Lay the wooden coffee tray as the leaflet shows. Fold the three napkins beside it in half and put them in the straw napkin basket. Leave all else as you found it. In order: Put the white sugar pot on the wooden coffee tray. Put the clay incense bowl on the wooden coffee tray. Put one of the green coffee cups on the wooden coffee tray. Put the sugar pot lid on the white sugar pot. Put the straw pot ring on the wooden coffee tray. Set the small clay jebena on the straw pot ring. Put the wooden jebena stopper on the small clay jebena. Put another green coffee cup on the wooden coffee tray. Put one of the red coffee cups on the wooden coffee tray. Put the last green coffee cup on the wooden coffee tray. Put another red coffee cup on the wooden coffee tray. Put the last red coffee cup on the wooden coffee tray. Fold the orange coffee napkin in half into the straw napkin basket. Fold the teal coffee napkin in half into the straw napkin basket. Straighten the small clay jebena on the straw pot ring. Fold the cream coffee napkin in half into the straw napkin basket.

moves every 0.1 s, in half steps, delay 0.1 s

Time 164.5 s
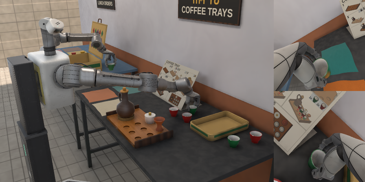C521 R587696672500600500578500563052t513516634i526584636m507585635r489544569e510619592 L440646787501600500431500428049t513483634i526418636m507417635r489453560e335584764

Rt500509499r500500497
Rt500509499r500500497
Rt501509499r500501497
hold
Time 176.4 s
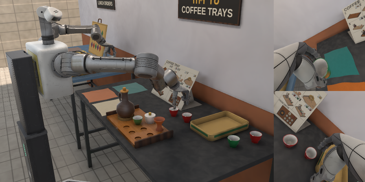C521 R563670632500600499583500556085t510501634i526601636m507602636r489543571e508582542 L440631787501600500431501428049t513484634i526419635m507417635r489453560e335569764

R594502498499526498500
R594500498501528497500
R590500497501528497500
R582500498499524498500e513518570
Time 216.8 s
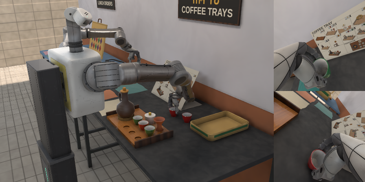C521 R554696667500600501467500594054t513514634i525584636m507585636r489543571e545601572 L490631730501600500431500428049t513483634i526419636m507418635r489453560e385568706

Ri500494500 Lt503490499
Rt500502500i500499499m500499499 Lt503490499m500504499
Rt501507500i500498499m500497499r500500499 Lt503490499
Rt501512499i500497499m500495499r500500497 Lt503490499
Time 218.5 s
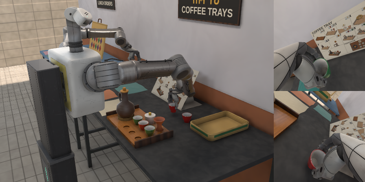C521 R553686667501600500465500594050t513516634i526581636m507583635r489545561e548591571 L491631730501600500431500428049t513483634i526418636m507417635r489453560e385568706

R466420474500484500500 Lt503491499
R449436462501478502500 Lt503490499
R437458451499474503500 Lt503490499
R429476446498470501500 Lt503491499
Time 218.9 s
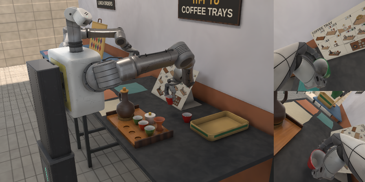C521 R547670662501600500456500590050t513516634i526580636m507583635r489546561e551575566 L490631730501600500431500428049t513483634i526418636m507417635r489453560e385568706

R425488445498468501500 Lt503491499
R422496444499468503500 Lt503491499
R422500444499468503500 Lt503491499
R421500442501468502500 Lt503491499
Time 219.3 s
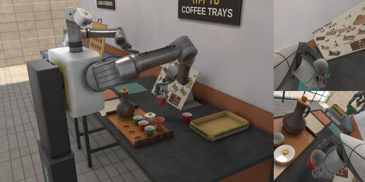C521 R532667651501600500437501578050t513516634i526580636m507583635r489546561e553569561 L490631730501600500431500428049t513483634i526418636m507417635r489453560e385568706

R422498444500468500500 Lt503491499
R422500444498468501500 Lt503491499
R420500445499470503500 Lt503491499
R420500445499470503500 Lt503491499
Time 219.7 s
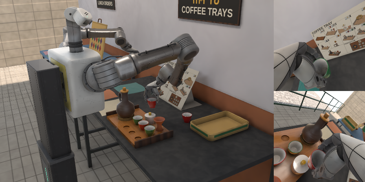C521 R515667640501600500421501562050t513516634i526580636m507583635r489546561e553566558 L491631729501600500431500428049t513483634i526418636m507417635r489453560e386568706

R420500451498472501500 Lt503491499
R417502454498474501500 Lt503491499
R413502462498478501500 Lt503491499
R411504467499480503500 Lt503491499
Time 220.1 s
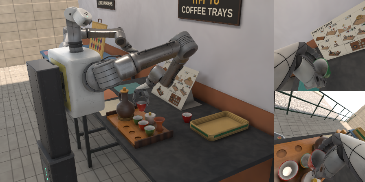C521 R499667630501600500410501544050t513516634i526580636m507583635r489546561e552564560 L491631729501600500431500428049t513483634i526418636m507417635r489453560e386568706

R412508470501482502500 Lt503491499
R417516473501484502500 Lt503491499
R439542481500488500500 Lt503491500m500504500
R464568487500492500500 Lt503491500
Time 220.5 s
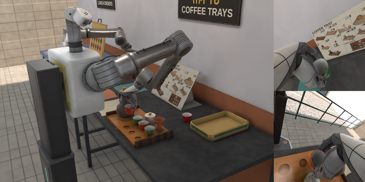C521 R480670624500600500405500532050t513516634i526580636m507583635r489546561e547564568 L490631730501600500431500428049t513483634i526418636m507417635r489453560e386569706

R485572492 Lt503491499
R496564495 Lt503490499
R501548496 Lt503490499
R499532498 Lt503491499m500505499
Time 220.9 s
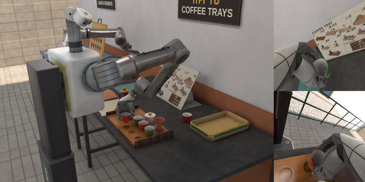C521 R476684623500600500404500529050t513516634i526580636m507583635r489546561e546576573 L491631730500600500431500428049t513483634i526418636m507417636r489453560e386569706

R497514499 Lt503491499
Lt503491499
Lt503491499
R501498497 Lt503491499
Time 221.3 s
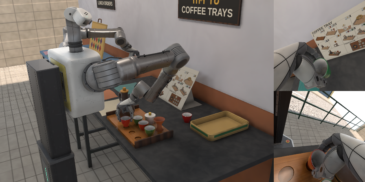C521 R475689623500600500404500529050t513516634i526580636m507583635r489546561e546580574 L490631730501600500431501428049t513483634i526418636m507417636r489453560e386568706

Lt503491499
Lt503491499
Lt503491499
Lt503491499
Lt503491499
Lt503491499
Lt503491499
Lt503491500
R501500497 Lt503491500
R503502497 Lt503491499
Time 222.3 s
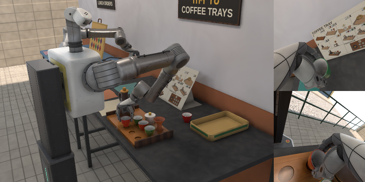C521 R476689623500600500404500529050t513516634i526580636m507583635r489546561e546580574 L490631730501600500431500428049t513483634i526418636m507417636r489453560e386569706

R503506497 Lt504490499
R501508497 Lt504491499
R499508498 Lt504491499
R499508498 Lt504491499
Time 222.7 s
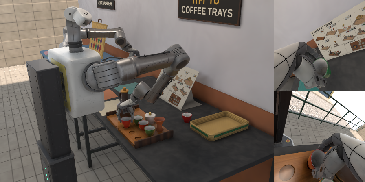C521 R476690623500600500404500529050t513516634i526580636m507583635r489546561e546581573 L491631730501600500431500428049t513483634i526418636m507417636r489453560e386569706

R499508498 Lt504491499
R499510496 Lt504491499
R499510496 Lt504491499
R499508496 Lt504491499
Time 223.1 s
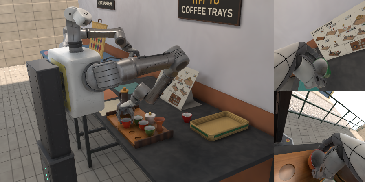C521 R476692623500600500404500529050t513516634i526580636m507583635r489546561e546583573 L490631730501600500431500428049t513483634i526418636m507417636r489453560e386569706

R499506498 Lt504491499
Lt504491499
Lt504491500
Lt504491500
